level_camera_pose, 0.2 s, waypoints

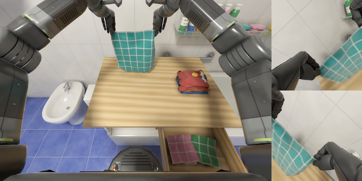R 113 245 606, -3 99 14, -20 -14 97, 0, tips 14 40 125, 22 49 125, 4 47 125, -13 47 122, -28 49 109. L -129 246 604, 2 99 14, -18 14 -97, 0, tips 14 -39 125, 21 -51 126, 4 -47 126, -13 -47 122, -28 -49 110. Base. Head 0 50. Camera 1369, 0 79 61, 100 0 0
R528561401497599514480486597000t500500500i500500500m500500500r500500500l500500500 L468562401502599514482514403000t500500500i500500500m500500500r500500500l500500500 B500500500 E500500

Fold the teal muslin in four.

R528563399498599512480488597000t502516495i498493497m501497498 L468564399502599513482513403000t502485495i499510496m501504498
